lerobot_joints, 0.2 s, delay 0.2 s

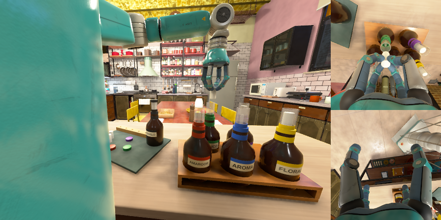R joints 81 87 -49 133 116 -99 -22, 306 -298 304, 0 0 -100, 0 100 0, 126, tips 0 -73 123, 72 0 123, 0 72 123, -72 0 123. L joints 96 73 -79 91 -73 94 52, 489 342 293, 0 0 -100, 97 23 0, 13, tips 0 12 121, 13 0 122, 0 -14 121, -13 0 121. Torso joints 447. Base. Head 59 12. Camera 125 80 294, 51 84 -20, 86 -52 0
{"right_j1.pos": 80.6, "right_j2.pos": 86.9, "right_j3.pos": -48.8, "right_j4.pos": 132.7, "right_j5.pos": 116.4, "right_j6.pos": -99.0, "right_j7.pos": -21.5, "right_grip.pos": 100, "right_thumb_x.pos": 0.0, "right_thumb_y.pos": -72.6, "right_thumb_z.pos": 123.2, "right_index_x.pos": 72.4, "right_index_y.pos": 0.0, "right_index_z.pos": 123.3, "right_middle_x.pos": 0.0, "right_middle_y.pos": 72.4, "right_middle_z.pos": 123.3, "right_ring_x.pos": -72.4, "right_ring_y.pos": 0.0, "right_ring_z.pos": 123.3, "left_j1.pos": 96.1, "left_j2.pos": 72.7, "left_j3.pos": -79.2, "left_j4.pos": 90.6, "left_j5.pos": -73.2, "left_j6.pos": 94.2, "left_j7.pos": 51.5, "left_grip.pos": 10, "left_thumb_x.pos": 0.0, "left_thumb_y.pos": 12.4, "left_thumb_z.pos": 121.3, "left_index_x.pos": 12.8, "left_index_y.pos": 0.0, "left_index_z.pos": 121.6, "left_middle_x.pos": 0.0, "left_middle_y.pos": -13.7, "left_middle_z.pos": 121.1, "left_ring_x.pos": -13.3, "left_ring_y.pos": 0.0, "left_ring_z.pos": 121.2, "t1.pos": 446.7, "forward.pos": 0.0, "left.pos": 0.0, "turn_left.pos": 0.0, "pan.pos": 58.9, "tilt.pos": 11.6}

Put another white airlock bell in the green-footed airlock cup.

{"right_j1.pos": 80.6, "right_j2.pos": 87.0, "right_j3.pos": -48.8, "right_j4.pos": 132.7, "right_j5.pos": 116.4, "right_j6.pos": -99.0, "right_j7.pos": -21.5, "right_grip.pos": 100, "right_thumb_x.pos": 0.0, "right_thumb_y.pos": -72.5, "right_thumb_z.pos": 123.2, "right_index_x.pos": 72.3, "right_index_y.pos": 0.0, "right_index_z.pos": 123.3, "right_middle_x.pos": 0.0, "right_middle_y.pos": 72.3, "right_middle_z.pos": 123.3, "right_ring_x.pos": -72.3, "right_ring_y.pos": 0.0, "right_ring_z.pos": 123.3, "left_j1.pos": 95.6, "left_j2.pos": 72.9, "left_j3.pos": -79.2, "left_j4.pos": 90.8, "left_j5.pos": -73.4, "left_j6.pos": 93.7, "left_j7.pos": 51.4, "left_grip.pos": 0, "left_thumb_x.pos": 0.0, "left_thumb_y.pos": -15.8, "left_thumb_z.pos": 98.7, "left_index_x.pos": -26.2, "left_index_y.pos": 0.0, "left_index_z.pos": 85.5, "left_middle_x.pos": 0.0, "left_middle_y.pos": 24.1, "left_middle_z.pos": 85.9, "left_ring_x.pos": 25.3, "left_ring_y.pos": 0.0, "left_ring_z.pos": 84.9, "t1.pos": 446.8, "forward.pos": 0.0, "left.pos": 0.0, "turn_left.pos": 0.0, "pan.pos": 58.9, "tilt.pos": 11.6}
